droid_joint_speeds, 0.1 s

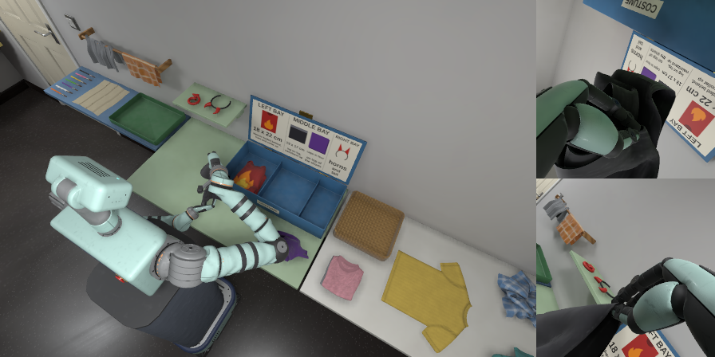R joints 46 45 -37 134 53 -69 59, 418 -23 454, 41 40 -82, 58 58 57, 0, tips 14 39 102, 18 49 106, 3 44 104. L joints 2 12 -52 87 -111 -45 41, 403 23 200, 91 26 31, -28 96 1, 0, tips 12 -37 102, 17 -45 105, 4 -43 103. Torso joints 423. Base. Camera -82 -565 1385, 48 28 -83, 51 -86 1

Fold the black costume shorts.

[0.00, 0.00, 0.00, 0.00, 0.00, 0.00, 0.00, 1.00, 0.000, 0.000, 0.000, 0.000, 0.000, 0.000, 0.000, 0.000, 0.000, 0.00, 0.00, 0.00, 0.00, 0.00, 0.00, 0.00, 1.00, 0.000, 0.000, 0.000, 0.000, 0.000, 0.000, 0.000, 0.000, 0.000, 0.000, 0.000, 0.000, 0.00]
